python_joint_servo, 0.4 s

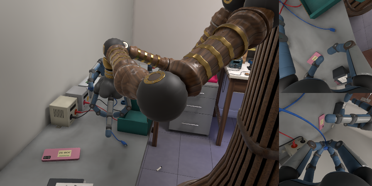R joints 47 26 -67 103 68 -67 -25, 683 38 1000, 24 84 -48, 48 33 81, 11, tips 0 -8 178, 10 1 179, 1 22 179, -19 -2 177. L joints 56 68 -102 120 63 -89 79, 566 193 954, 6 -2 -100, -97 -23 -5, 23, tips 0 22 163, 146 0 157, 0 -21 163, -146 0 157. Torso joints 440. Base. Camera 329 1040 1465, 13 -90 -42, -98 -17 5
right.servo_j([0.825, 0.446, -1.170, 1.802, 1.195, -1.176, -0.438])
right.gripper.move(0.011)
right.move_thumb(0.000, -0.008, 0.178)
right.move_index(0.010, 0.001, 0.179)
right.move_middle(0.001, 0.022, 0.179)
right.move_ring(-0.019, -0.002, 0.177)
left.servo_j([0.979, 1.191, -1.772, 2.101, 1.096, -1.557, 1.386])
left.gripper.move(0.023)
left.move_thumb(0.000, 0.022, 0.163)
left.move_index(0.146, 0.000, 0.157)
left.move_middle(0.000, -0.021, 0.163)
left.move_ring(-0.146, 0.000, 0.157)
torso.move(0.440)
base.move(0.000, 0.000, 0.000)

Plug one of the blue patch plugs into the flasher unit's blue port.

right.servo_j([0.825, 0.446, -1.170, 1.801, 1.195, -1.175, -0.440])
right.gripper.move(0.000)
right.move_thumb(0.000, 0.000, 0.173)
right.move_index(-0.004, 0.000, 0.171)
right.move_middle(0.000, 0.008, 0.172)
right.move_ring(-0.010, 0.000, 0.172)
left.servo_j([1.039, 1.028, -1.890, 2.116, 0.945, -1.602, 1.913])
left.move_index(0.145, 0.000, 0.158)
left.move_ring(-0.145, 0.000, 0.158)
